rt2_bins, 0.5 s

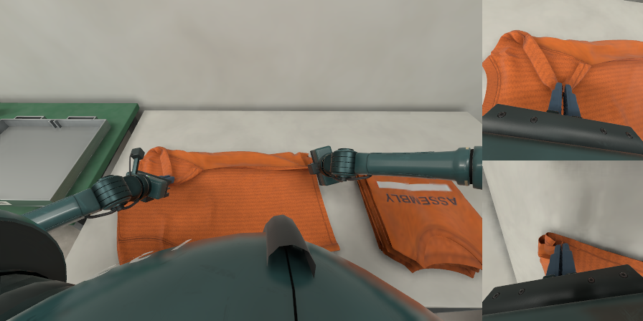R 570 -158 831, 57 11 -81, -73 -38 -56, 2. L 422 304 852, 69 -12 -71, -16 -99 1, 6. Base. Head 10 50. Camera 105 13 1378, 63 11 -77, 17 -98 0

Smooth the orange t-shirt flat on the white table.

0 122 127 124 127 126 130 255 119 126 119 129 130 128 238 128 128 128 128 128
